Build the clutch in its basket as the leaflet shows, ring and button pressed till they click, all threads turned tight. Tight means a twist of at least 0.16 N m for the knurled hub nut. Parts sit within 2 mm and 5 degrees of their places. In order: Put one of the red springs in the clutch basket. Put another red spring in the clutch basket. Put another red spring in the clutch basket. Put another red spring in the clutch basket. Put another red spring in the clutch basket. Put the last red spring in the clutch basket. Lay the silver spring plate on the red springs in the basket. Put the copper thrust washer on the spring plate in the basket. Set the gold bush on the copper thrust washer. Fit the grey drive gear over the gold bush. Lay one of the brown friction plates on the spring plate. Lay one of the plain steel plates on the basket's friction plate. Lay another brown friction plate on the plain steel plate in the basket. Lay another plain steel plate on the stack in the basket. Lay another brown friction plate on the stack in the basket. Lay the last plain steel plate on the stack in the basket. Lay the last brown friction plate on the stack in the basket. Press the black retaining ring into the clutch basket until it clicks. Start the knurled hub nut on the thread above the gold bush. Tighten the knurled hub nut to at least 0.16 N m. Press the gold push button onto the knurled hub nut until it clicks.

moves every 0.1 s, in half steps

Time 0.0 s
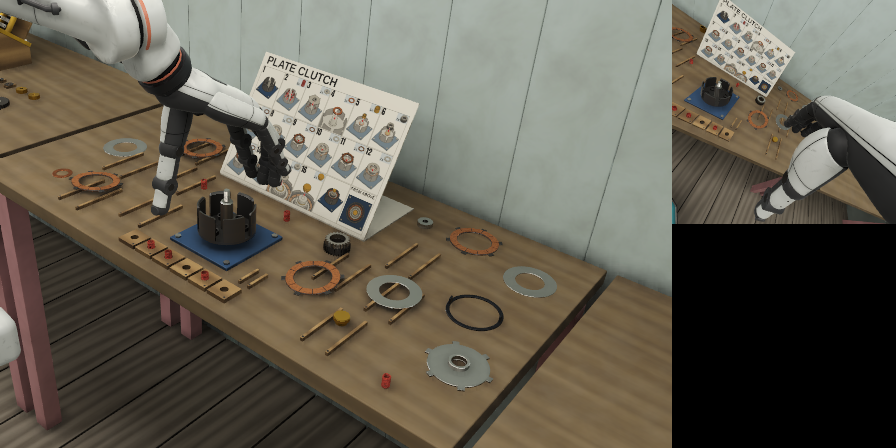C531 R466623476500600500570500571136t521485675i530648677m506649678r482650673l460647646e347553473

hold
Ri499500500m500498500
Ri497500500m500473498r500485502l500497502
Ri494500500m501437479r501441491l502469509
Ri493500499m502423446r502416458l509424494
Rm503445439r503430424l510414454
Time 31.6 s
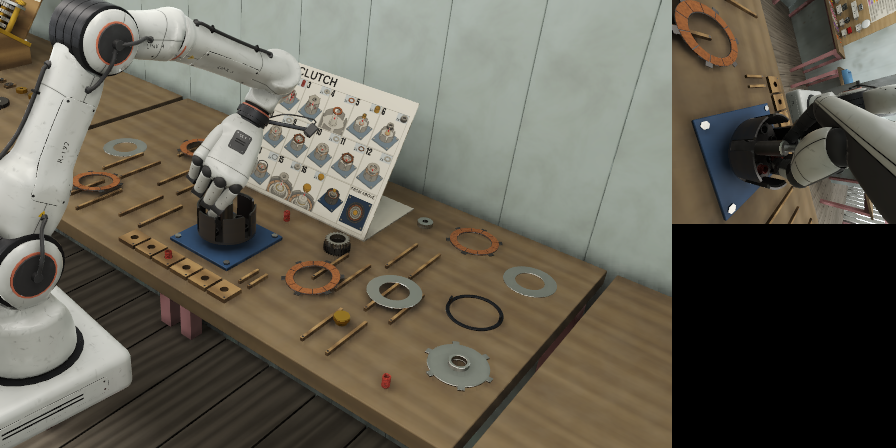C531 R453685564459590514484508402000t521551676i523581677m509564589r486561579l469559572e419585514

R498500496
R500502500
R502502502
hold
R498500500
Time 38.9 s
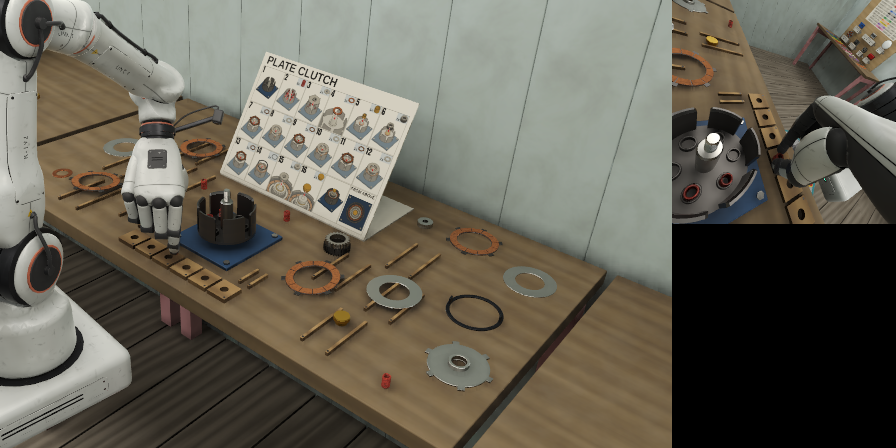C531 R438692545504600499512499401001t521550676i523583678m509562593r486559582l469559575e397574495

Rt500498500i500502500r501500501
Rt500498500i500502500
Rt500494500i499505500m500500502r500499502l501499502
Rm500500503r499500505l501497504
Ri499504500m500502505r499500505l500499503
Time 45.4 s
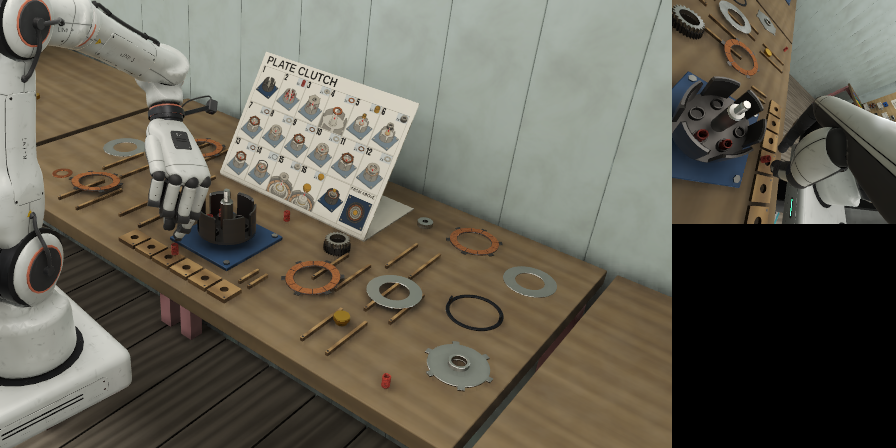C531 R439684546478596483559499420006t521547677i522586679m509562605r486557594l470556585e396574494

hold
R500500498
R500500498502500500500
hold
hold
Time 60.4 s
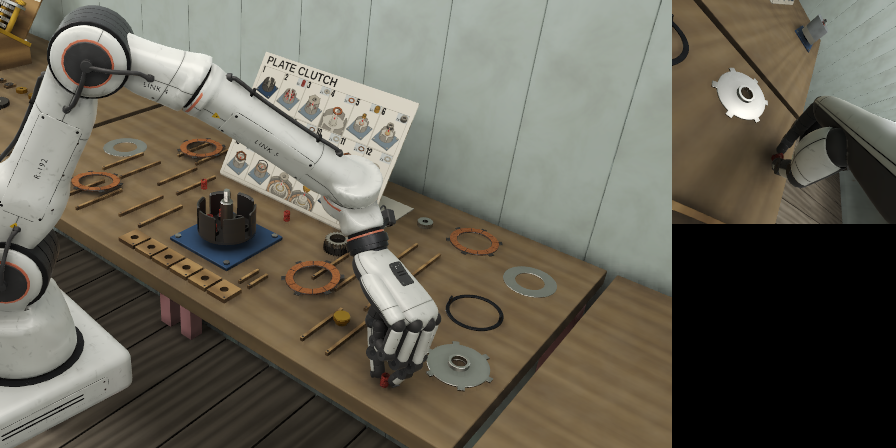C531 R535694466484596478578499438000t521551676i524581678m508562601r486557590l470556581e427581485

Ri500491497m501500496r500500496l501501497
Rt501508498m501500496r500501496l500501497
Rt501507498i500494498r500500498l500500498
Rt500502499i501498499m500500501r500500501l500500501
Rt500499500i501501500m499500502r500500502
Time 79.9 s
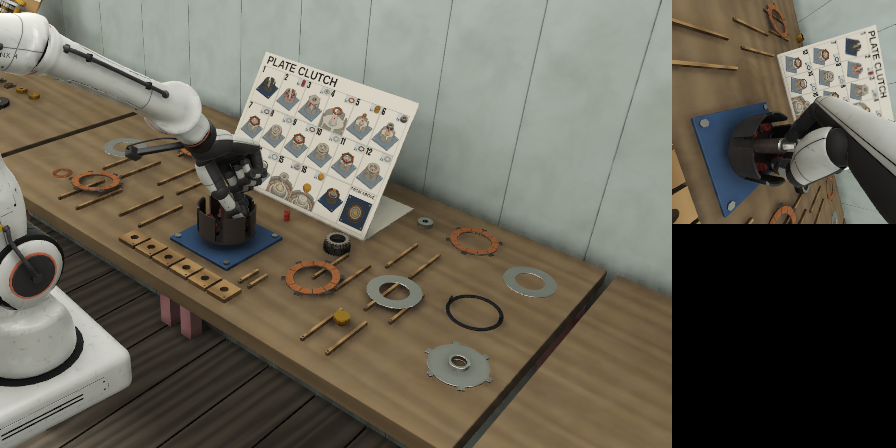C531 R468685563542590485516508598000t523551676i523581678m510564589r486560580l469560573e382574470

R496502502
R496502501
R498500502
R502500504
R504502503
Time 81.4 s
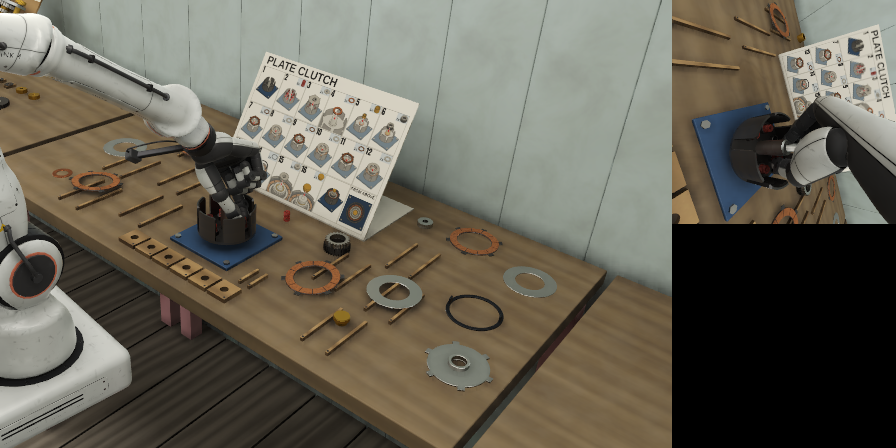C531 R468686564542590485516508598000t523551676i523581678m510564589r486560580l469560573e383574470

R503500496t500506498i500494498
R503500496500498500500t500502499i500498499
Rt500499500i500501500
Rt500499500i500501500
Rt500498500i500502500
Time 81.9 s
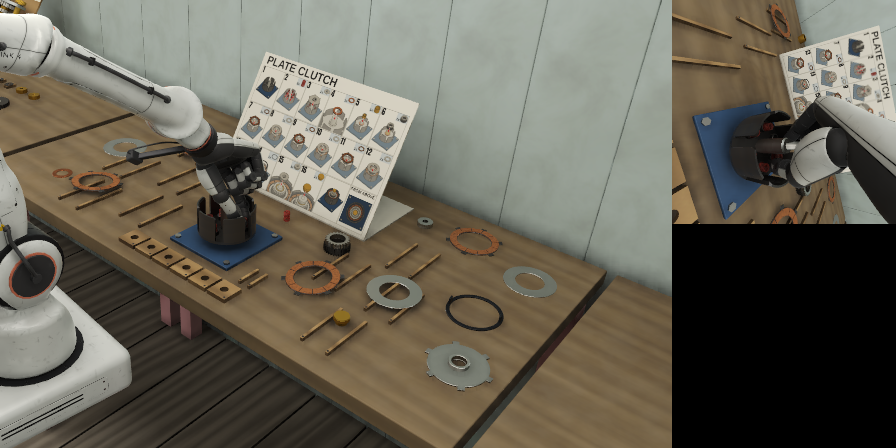C531 R468686564542590486515508599002t523550676i523583678m510564589r486560580l469560573e383574471

Rt500498500i500502500
Rt500497500i500503500
Ri500503500m500500503r500499502l500499502
Rt499498500i499503500r501496504l500500504
R500500500i499504500
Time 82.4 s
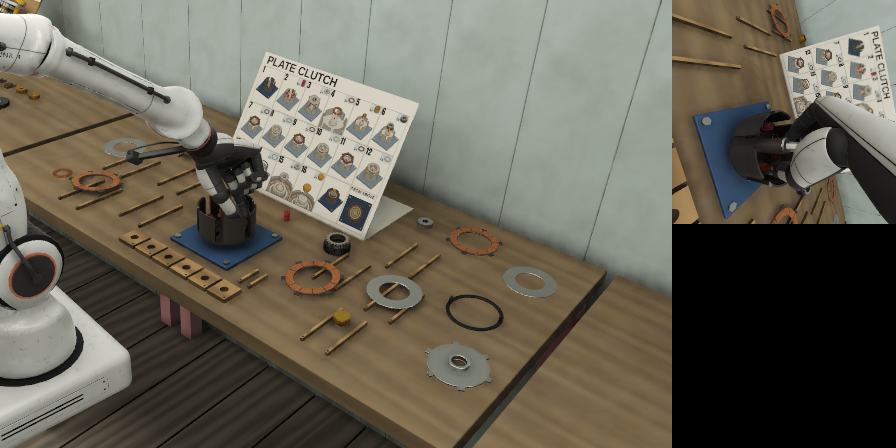C531 R468686563542590486515508599006t522546676i523584677m510564591r486559582l469559574e383574471

Rm500500503r500499503l500499502
Ri499505501l500499501
Rm500500503r500501502
Rm500500503r500501502l501499501
Ri498505501
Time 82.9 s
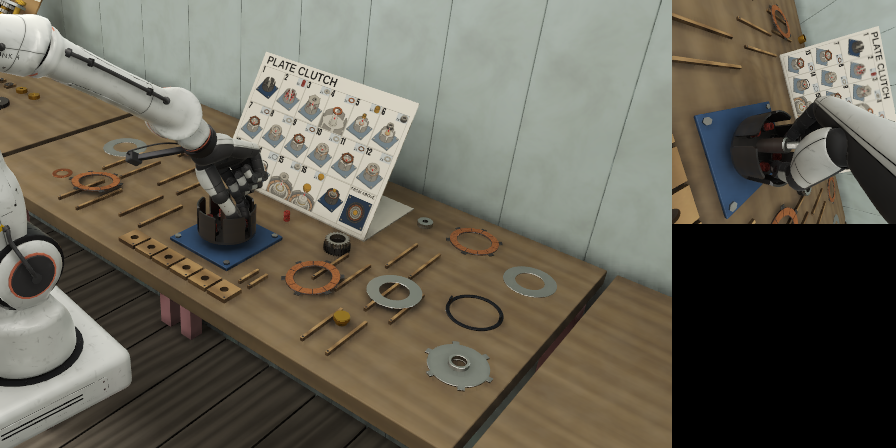C531 R468687563542590486515508599007t522546676i523585677m510563594r486558585l468558577e383574470

Ri498506501m499499502l501499501
R502494502
R502488500
R502480500i499506501
R502474502t499501500i499502501m500499509r500499507l501498507
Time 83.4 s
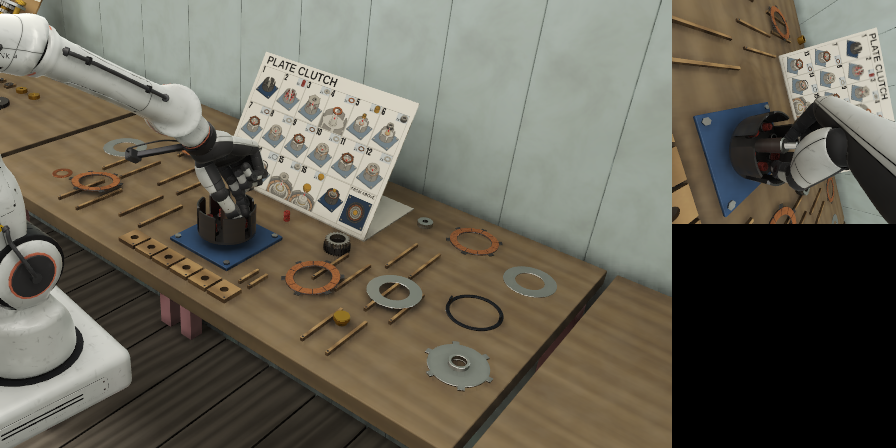C531 R468685563542590486515508599008t522546676i522587678m509563597r486558586l469557578e382574469

R502466502t500503500i500498500m500499508l501498506
R504460501500498500500t500507498i501493498m499500502r500500502l501500502
R511456505505492495500t501510498i503489497m499500495r500500496l501501496
R517456510511488493500t500498501i501501501m499500502r500500502l500500501
R524468517510484497500m500500503r500500503
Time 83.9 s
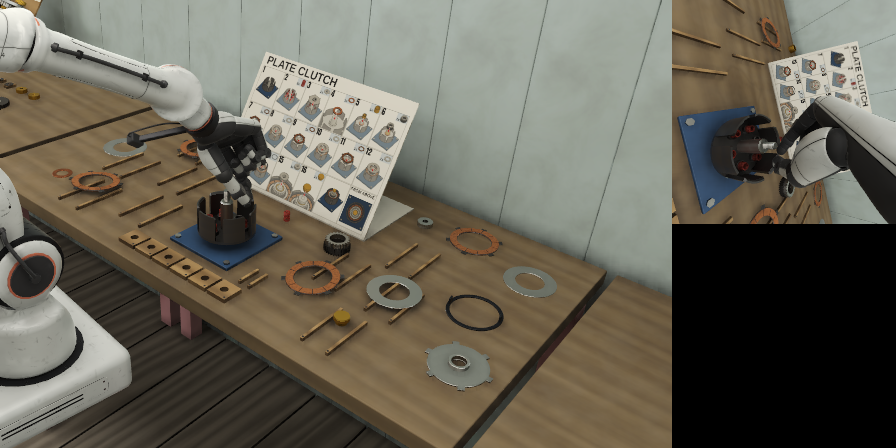C531 R470674565546589492509504599000t522553675i524580677m508561601r486557590l470556581e378575466

R531486522506482503500l500500503
R541506533500480512500i499501500m500501501l500500501
R550520542495478521500m500500501
R555530551493478523500
R554538556499486520500i499500500r500500501
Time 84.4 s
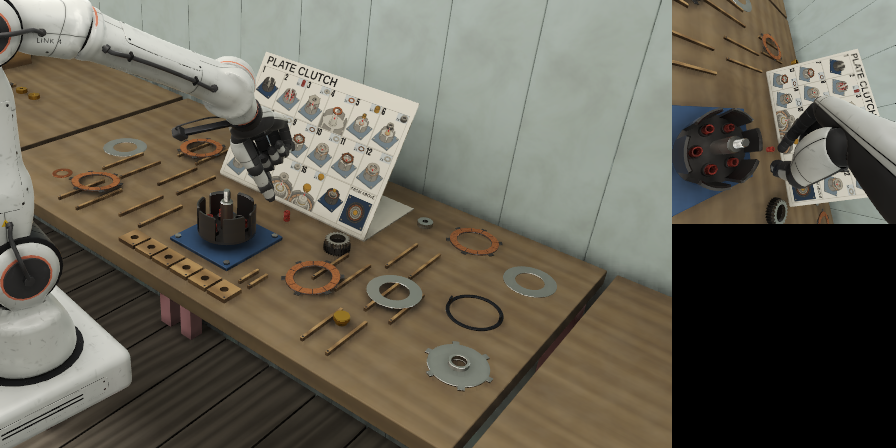C531 R480675574536593499492504600006t522547677i523586678m508562605r486557593l470555584e395573483

R546544557504494514500
R532542544509500507500
R518534530510504503500
R508518513
R500506502
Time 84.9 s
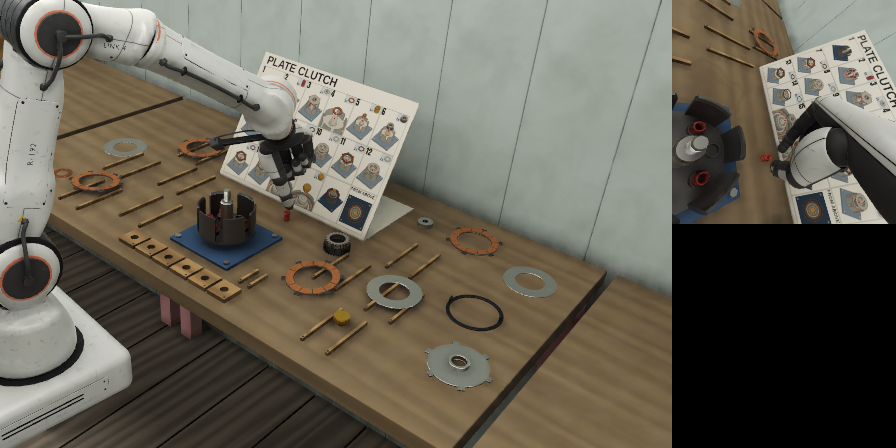C531 R489686587526596503488500599006t522547677i522586678m508562605r486557594l470555584e409576495

Ri501500500
hold
hold
hold
R500522500t500498500i499502500
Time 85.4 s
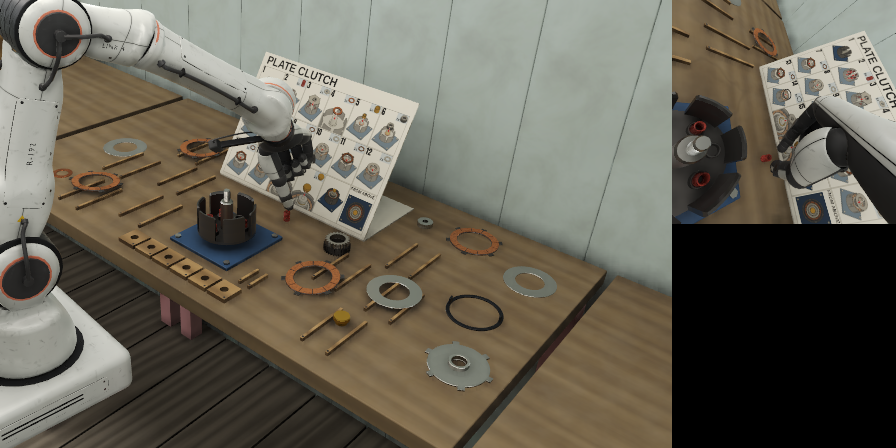C531 R489686587527596504488499599005t522547677i523586678m508562605r486557594l470555584e409576494

R498542500
R498538500
R500520498i499501500
R498508498
R498504498
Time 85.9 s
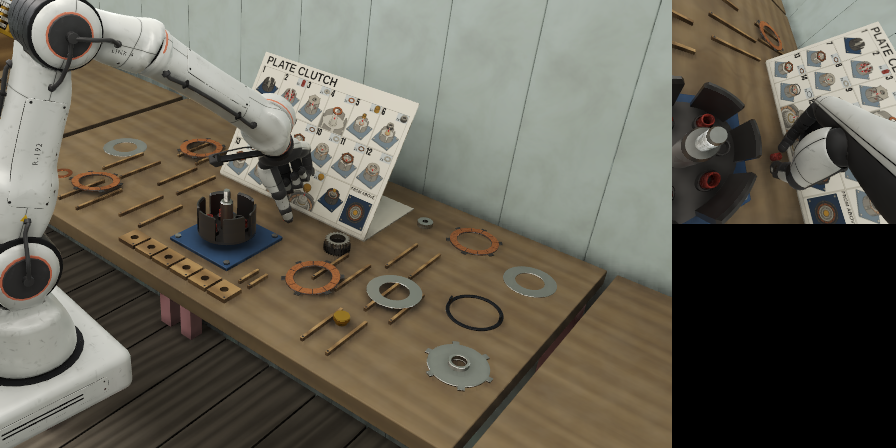C531 R489694587527596504488499599008t522545677i522587678m508562605r486557594l470555584e412577497

hold
R500500498
hold
Ri500501500
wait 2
R499498496t500504500i501497500
Rt500506500i501495500
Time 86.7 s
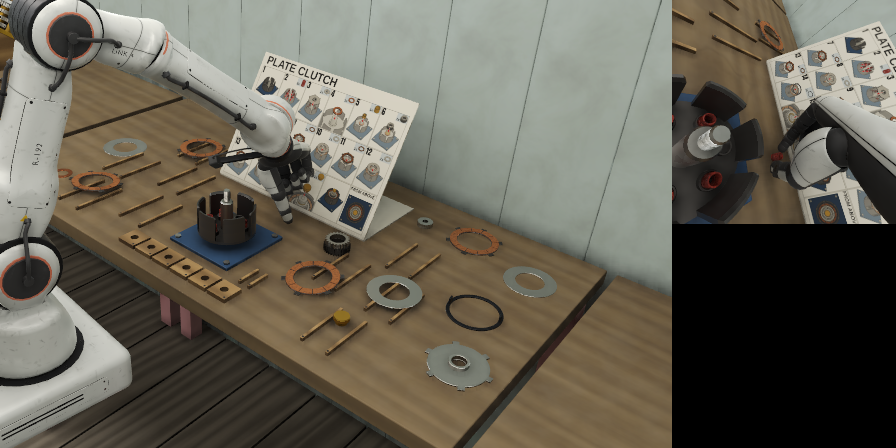C531 R489694587527596504488499599005t522547677i523586678m508562605r486557594l470555584e412577497

Rt500506500
Rt500501500i500499500
Rt500504499i500496499m500500499r500500498l501500499
Rt500508497i500492497m501500496r500500496l501501496
Rt501510497i501490497m501500495
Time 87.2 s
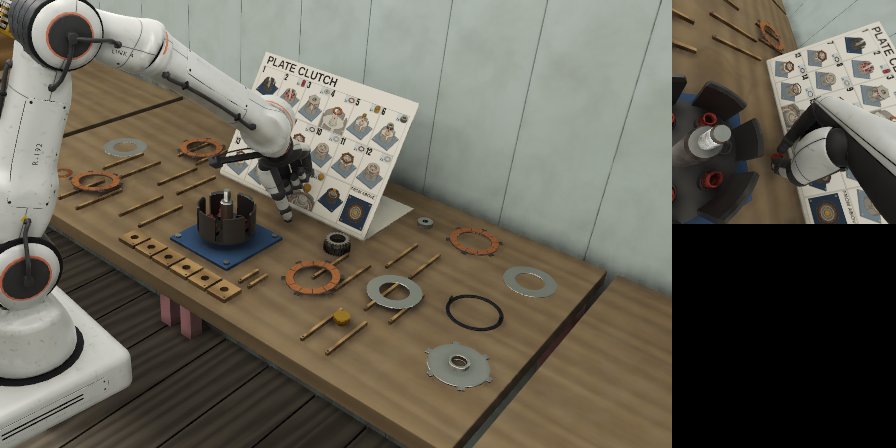C531 R489694587527596504488499599000t521551676i523582678m509562603r486557591l470556582e412577497

Rm500500495r500500496l501501496
Rt501509497m500500495r499500496l501501497
Rm500500496r499500496l501501497
Rm500500496r500501496l500501497
Rm500500496r500501496l500500497
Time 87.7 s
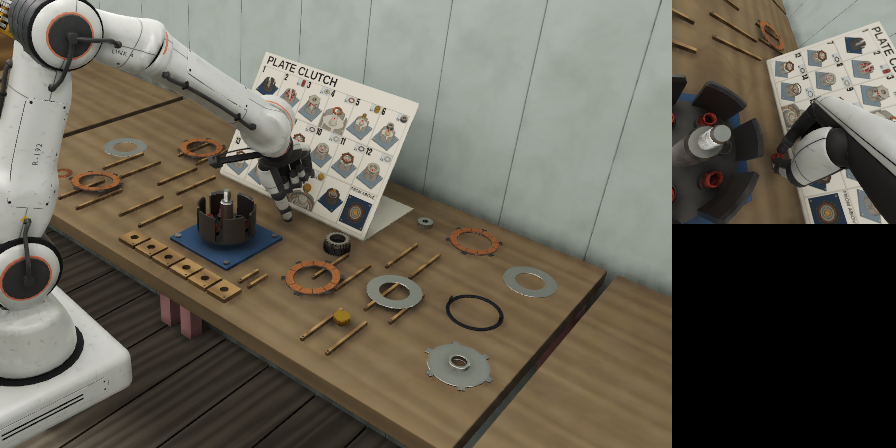C531 R489694587527596504488499599000t522552676i523581678m509562596r486558585l470558577e412577497

R500494498m500500496r500501496l500501497
R500488498m500500496r500501496l500501497
R500478498m500500496l500501497
R496468499502498500500m500501497r499502498l500501498
R485456490501488496500
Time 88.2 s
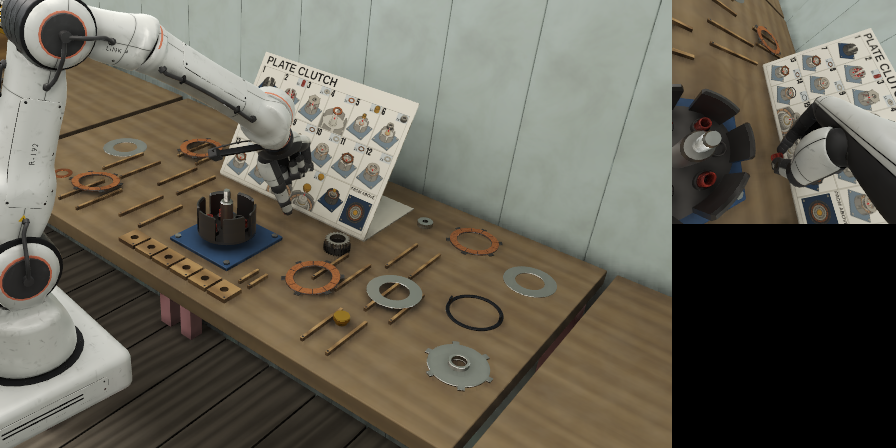C531 R488689587528596505486499599000t522552676i523581678m509563590r486560581l469559573e410576495

R473446477501476492500
R457434465502464488500m500501499r500502499
R446426457502452484500
R433430446503442479500
R426448443503436477500
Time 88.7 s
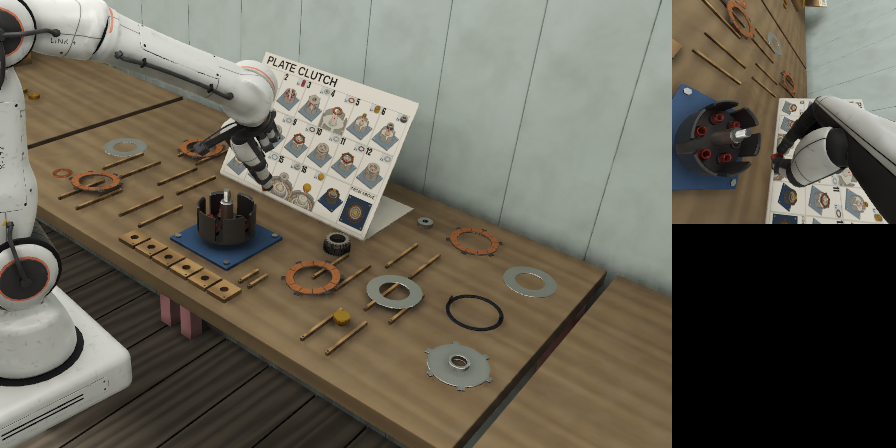C531 R474671577538589523446501584000t522552676i523581678m509564589r486561580l469559572e395573483

R433484448494438487500
R451520462486448498500
R473540477486468504500
R491538491
R498526498
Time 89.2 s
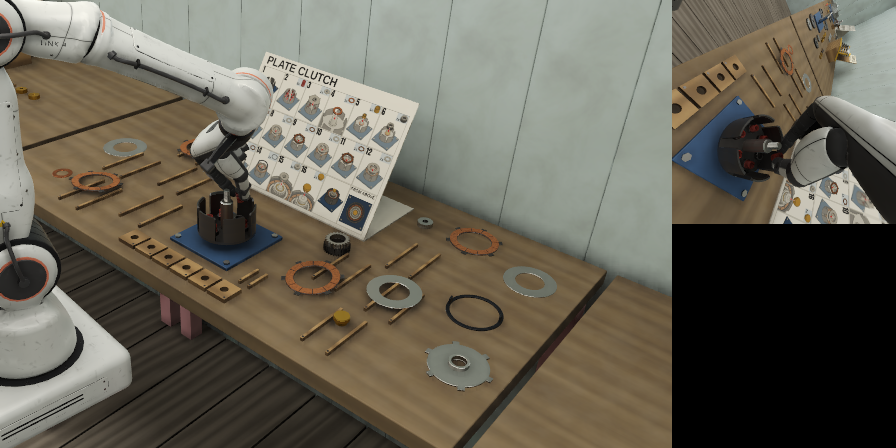C531 R465677570534589529423508563000t522552676i523581678m509564589r486561580l469559572e393573481

R500508500
R500500498498500500500
hold
hold
R498518500
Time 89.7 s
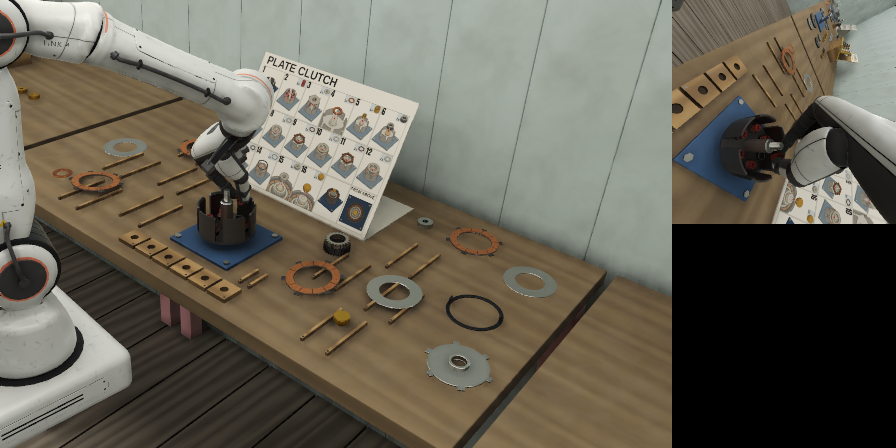C531 R465677570534590528423509563000t522552676i523581678m509564589r486561580l469559572e394573482

R498534500
R500534498
R502520498
R502512498
R500506498
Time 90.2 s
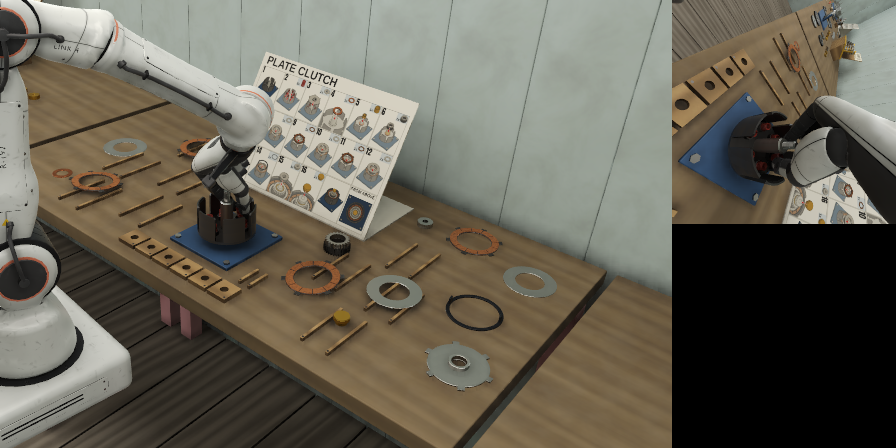C531 R465684570533590528423509563000t522552676i523581678m509564589r486561580l469559572e397573484

R498504498
R496502497
R496502497
hold
R496502501
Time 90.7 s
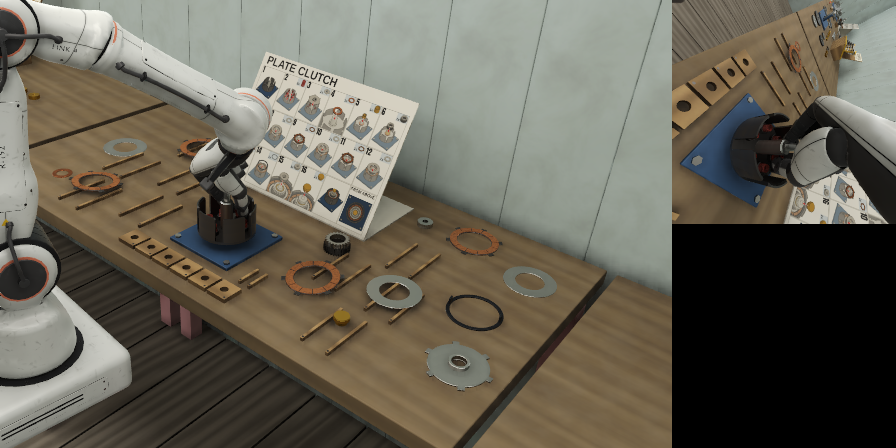C531 R464685570534590528423509563000t521552676i523581678m509564589r486561580l469559572e396573484

R497502504
R497502504
hold
R499500496
R501502494
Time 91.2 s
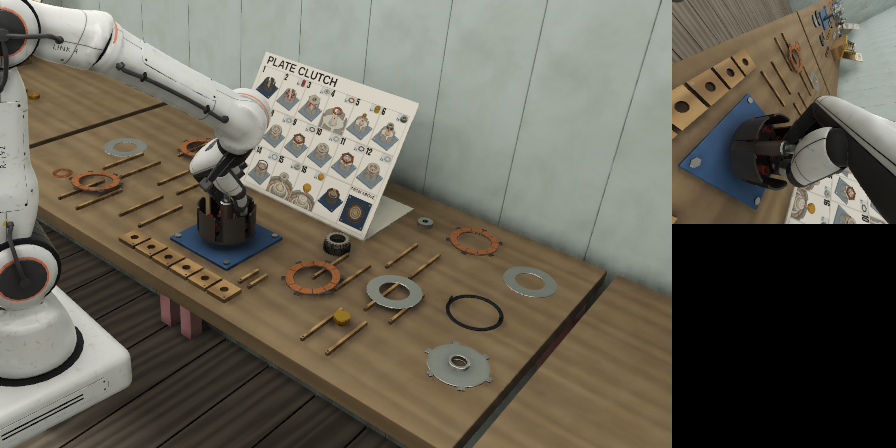C531 R464686570534590528423509563000t521552676i523581678m509564589r486561580l469559572e396573484

R501502496
R502504500
hold
hold
hold
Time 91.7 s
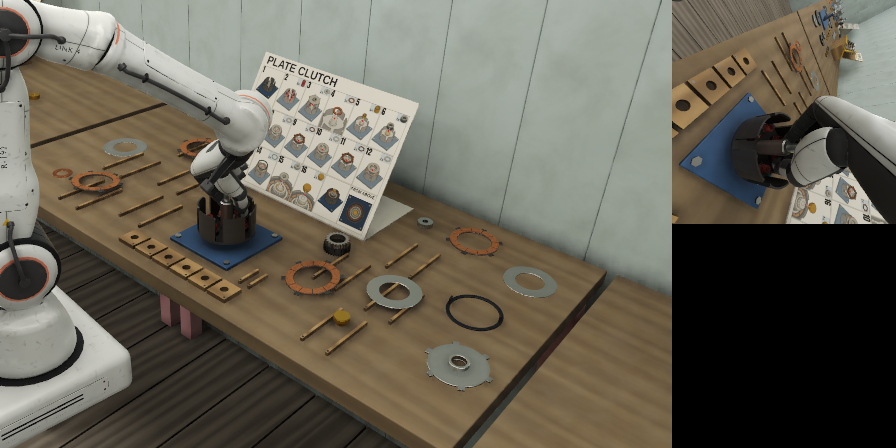C531 R464686570533590528423509563000t521552676i523581678m509564589r486561580l469559572e397573484

R502500498500498500500
R504502499500496500500t500506499i501493498
Rt500502499i500498499
Rt500499500i500501500
Rt500499500
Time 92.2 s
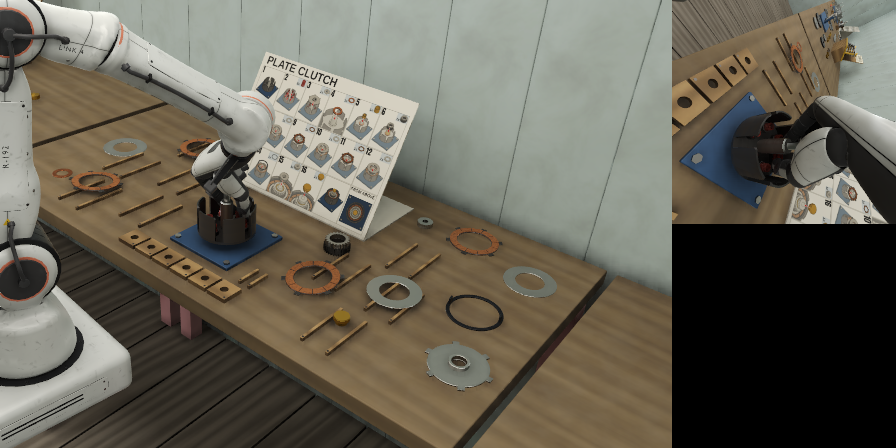C531 R465687570533590529422509562002t521550676i523582678m509564589r486561580l469559572e398573485

Rt500498500i500502500
Rt500498500i500503500
Rt500497500i499504500
Ri499505500
Rt500499500
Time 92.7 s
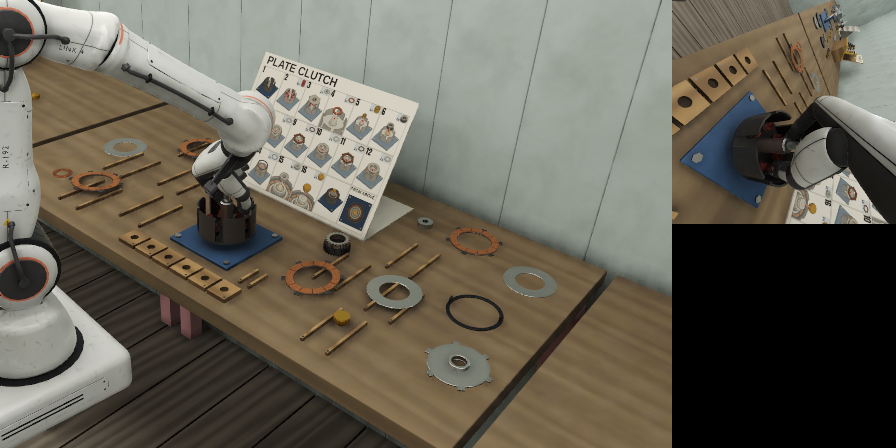C531 R465687570533590529422509562006t521547676i522584677m509564589r486561580l469559572e398573485

Ri499504501
Ri499505501
Ri500505501
hold
Rr501500500l499500500
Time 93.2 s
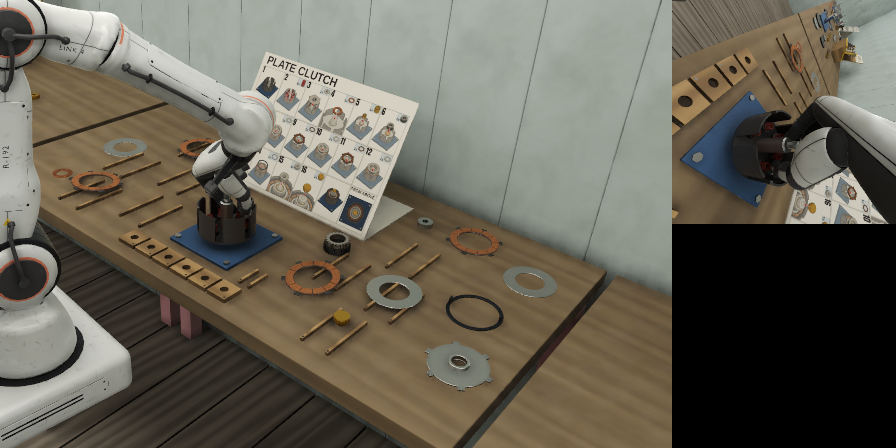C531 R465686570533590529422508562007t521547676i523585677m509564589r486562580l469559572e398573485

hold
R498500500i499504502
R498496500i499505502r499500500l501500500
R498490498
R498482500
R500474500t500502500i500499500
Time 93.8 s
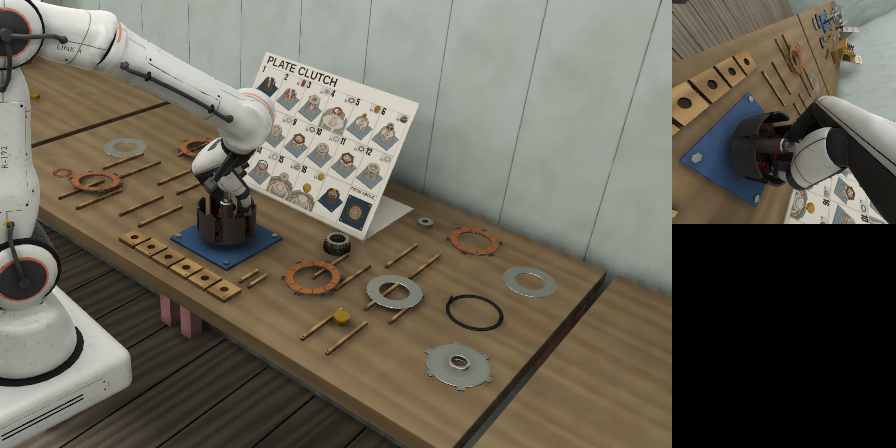C531 R465685570533590529422509562009t521547676i522589679m509564589r486561580l468559572e397573484

R500466500
R502460498t500499500i500501499m500500501r500500501l501500501
R518448486498510502500t500491500i499506499m500500503r500498506l500500504
R538442469497522504500t500485500i499512499m500498510r500499506l501497507
R564454445495536509500t500482500i499516500m500499506r500497508l502495506
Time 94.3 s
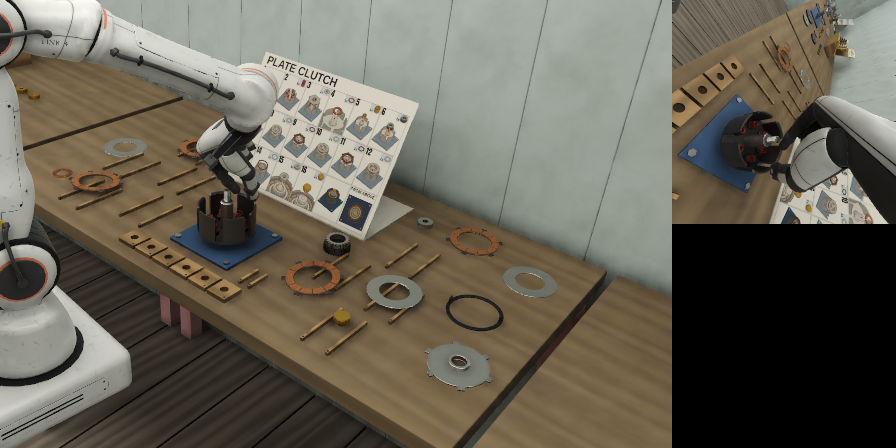C531 R468674568534590527425508566014t521543676i522592678m509564591r486560583l468559575e393573481

R586474428492550513500t500481500i500517500m499499509r500500505l501498506
R597484421492556513500t500482500i500517500m499499507r500500503l501499505
R596486419494556513500t500482500i500517500m499499507r500500503l500501504
R596488419494556513500t500482500i500517500m500500504
R598490419496556513500t500487500i500513500r500499502l500500501
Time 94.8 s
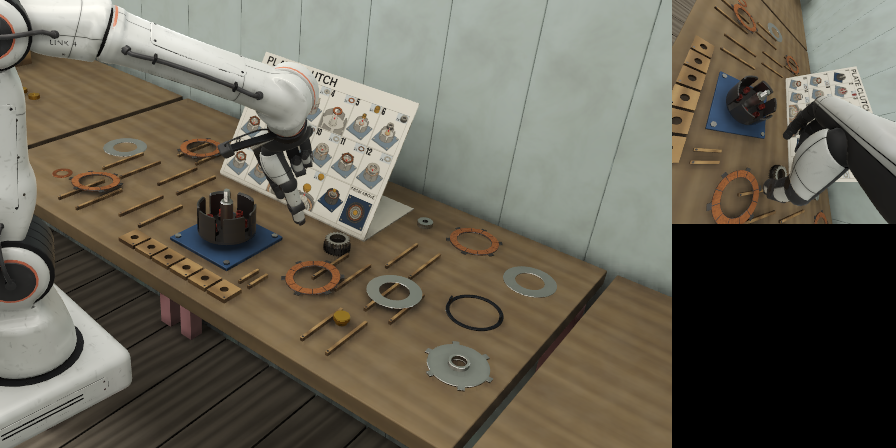C531 R493667545528596505468505594059t521511677i521622678m508562605r486559591l469556584e397573482

R598496419498556512500i500507500r500499502
R598502417498556512500
R600508414500556512500
R600514414502558512500r500499501
R600520413503556510500
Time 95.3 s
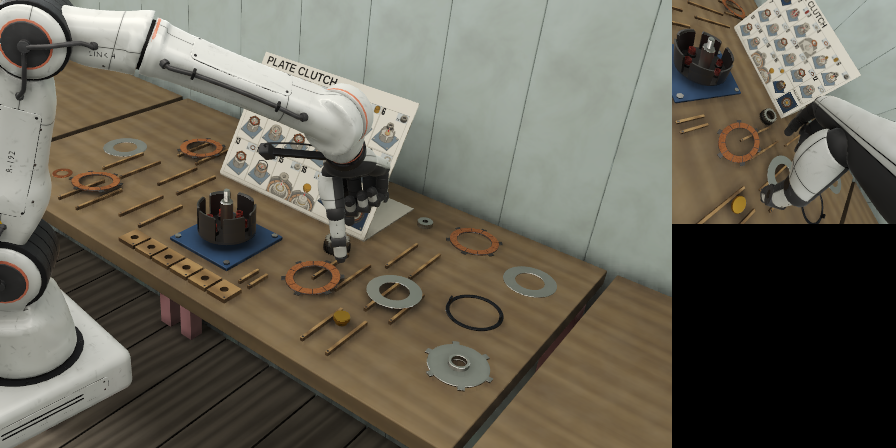C531 R520668522511599494520503598070t521504676i521629678m509562605r486557593l469555584e412576482

R596524417505554509500
R596530417505554507500
R596536415505554507500
R592540416509554507500
R590540418509552505500
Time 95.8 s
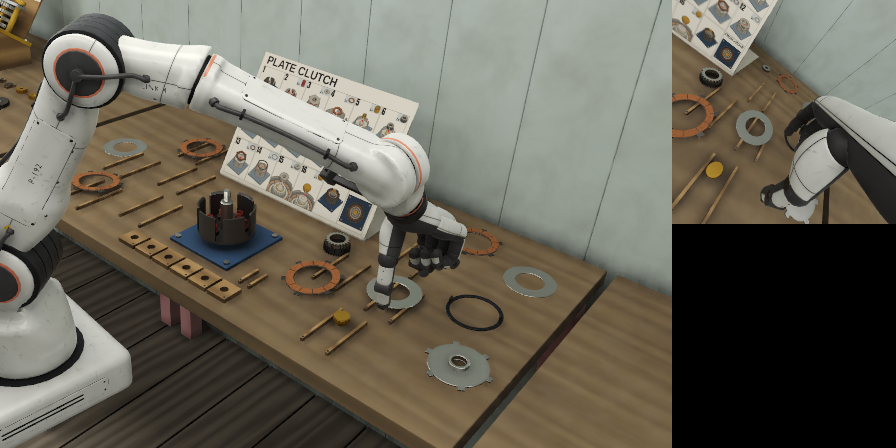C531 R543676501498600498561503579070t521504676i521629678m509562605r486557594l469555584e431582477

R588540418508550503500
R583538423508548501500
R566534437508540499500
R545526458506528497500
R523514479502516498500
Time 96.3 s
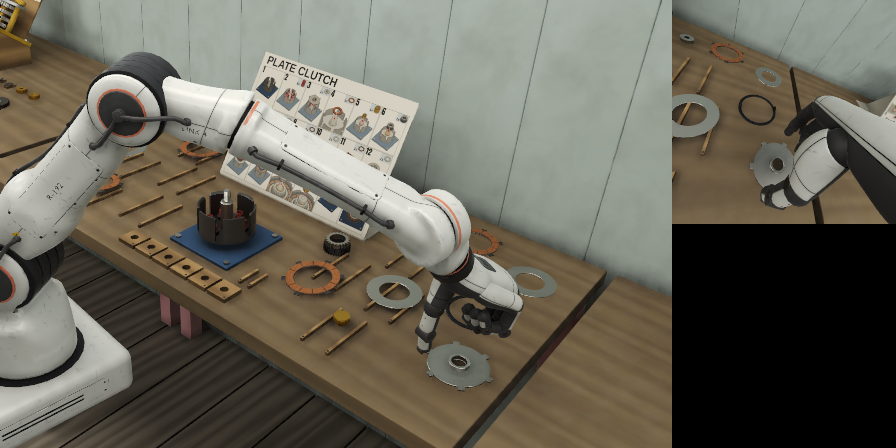C531 R564686482494599509588501547070t521504676i521629678m509562605r486557594l469555584e444591471

R507506493
hold
hold
hold
hold
hold
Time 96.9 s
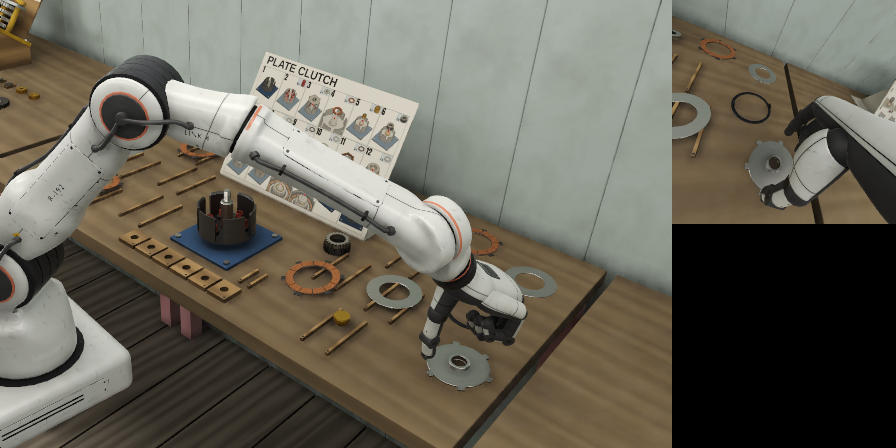C531 R566688481495599509590501543070t521504676i521629678m509562605r486557594l469555584e445592471

hold
R496496502
hold
hold
hold
R498518502
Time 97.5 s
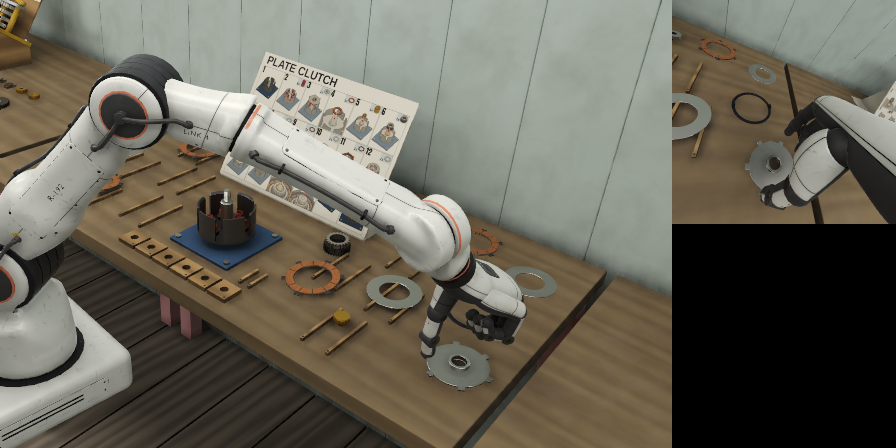C531 R566688481495599509590500543070t521504676i521629678m509562605r486557594l469555584e445591471

R499538504
R499540504
R498524500
R496514501
R498508500
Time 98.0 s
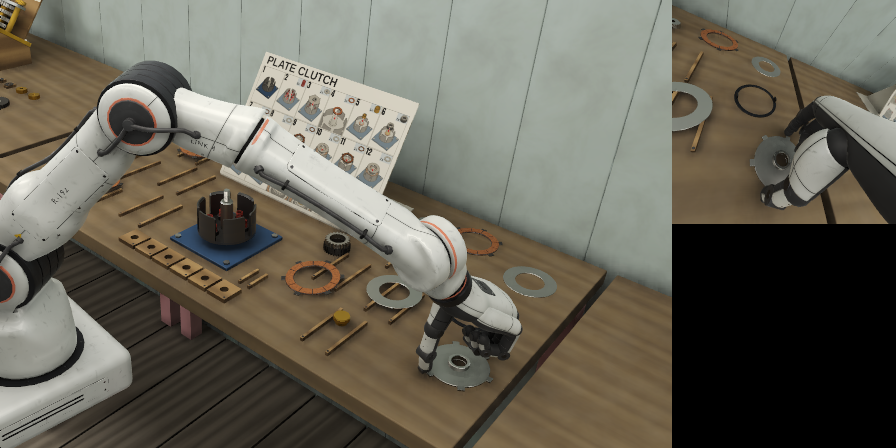C531 R566696481495599509590501544070t521504676i521629678m509562605r486557594l469555584e447593471

R498502500
hold
Rt500503500i500498500
Rt500509500i500492500
Rt500513500i500489500
Rt500512500i500488500
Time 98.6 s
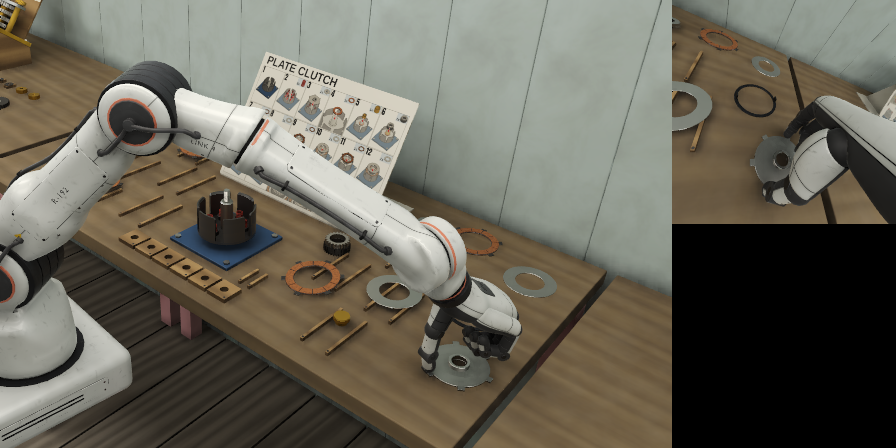C531 R566696481495599509590500543060t521511676i521622678m509562605r486557594l469555584e447593471

Rt501500500i500496500
Rt501507500i501494500m500500499r500500498l501500499
Rt501514500i501487500m500499495r500500496l501501496
Rt501520499i501481499r500500496
Rm500500495r500500496l501501496
Rm500500495r500500496l501501497
Rr500500496l501501497
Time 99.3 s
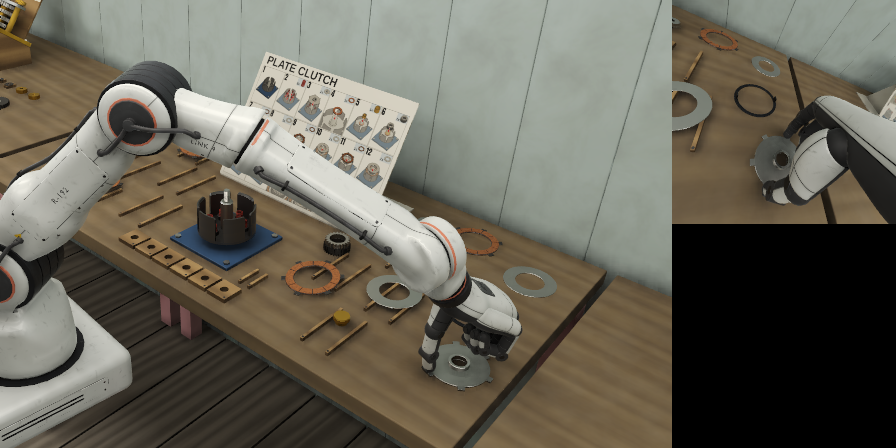C531 R566696481495599509590500543059t521511677i521622678m509562599r486557589l470557580e447593471

Rm500500496r500501496l500501497
Rm500500496r499501496l500501497
hold
R498496500m500500496r499501496l500501497
R498490500
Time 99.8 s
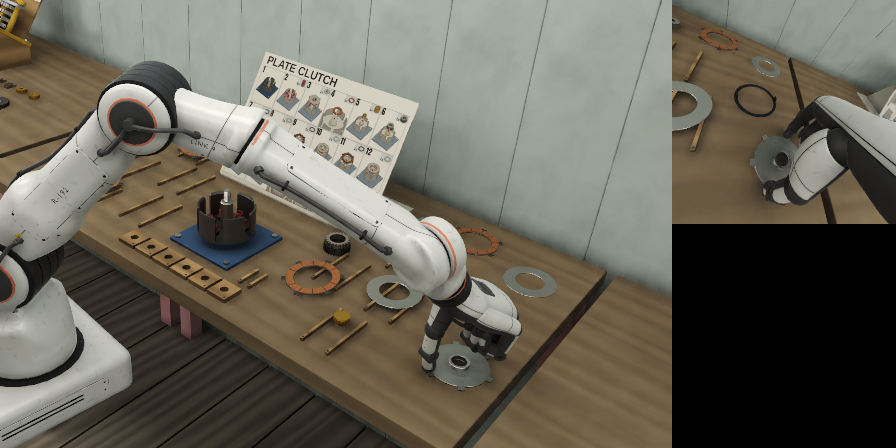C531 R566696481495599509590501544059t521511677i521622678m509562592r486558583l469558575e447593471

R498478500m500501497r500502497l500501498
R495466505
R469464524500492498500m500502499r500502499
R439466546500484498500
R417468563500480500500
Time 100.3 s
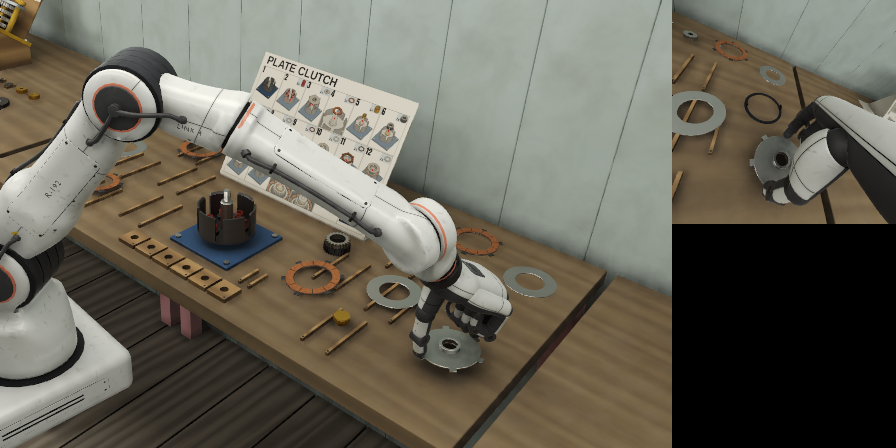C531 R559690486495599509587500548060t521511677i521622678m509564589r486560580l469560573e441588473

R407468573500476502500
R401470575500474502500
R401468577500472502500
R399468580500472502500
R401468577501474504500
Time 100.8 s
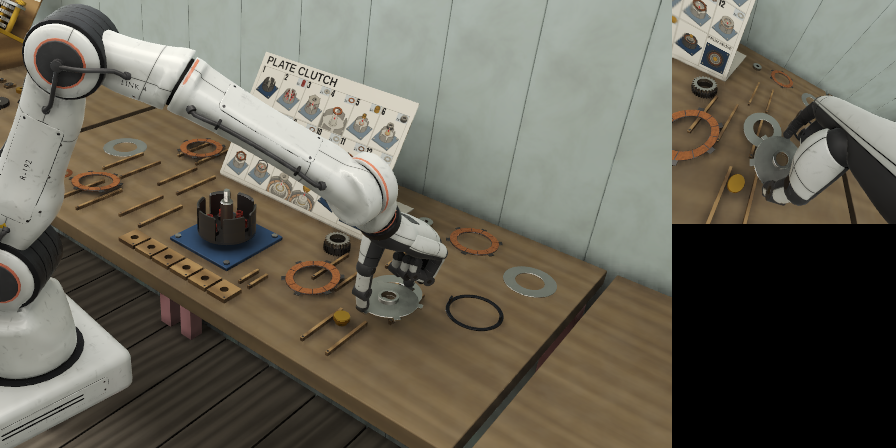C531 R534682507495600507574499568060t521511677i521622678m509564589r486560580l469560573e421578479

R399468578501474504500
R401470575501474504500
R401470577502472504500
R401468577502472504500
R401468577501474504500
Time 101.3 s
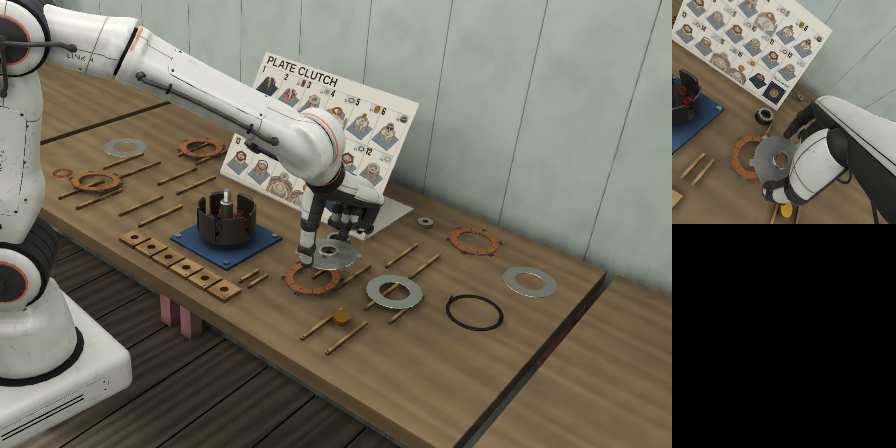C531 R507674527492600505555500583060t521511677i521622678m509564589r486560580l469560573e402574482

R399468578501474504500
R403470575502474502500
R401468577502474504500
R399468578502474504500
R401470577502474502500
